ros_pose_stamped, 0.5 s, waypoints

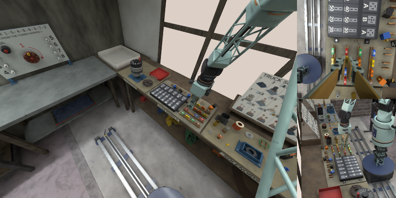R 622 382 78, 0 0 -100, 100 -10 0, 7. Base. Camera 35 266 711, 47 48 -74, 71 -70 0
pose: {position: {x: 0.6216, y: 0.3824, z: 0.0776}, orientation: {x: -0.741, y: -0.672, z: -0.001, w: 0.002}}
gripper: {position: 0.0072}
base: {forward: 0.0000, left: 0.0000, turn_left: 0.000}

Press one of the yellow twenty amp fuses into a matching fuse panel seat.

pose: {position: {x: 0.6290, y: 0.5145, z: 0.0826}, orientation: {x: -0.895, y: -0.446, z: -0.001, w: -0.001}}
gripper: {position: 0.0000}
base: {forward: 0.0001, left: -0.0010, turn_left: 0.000}
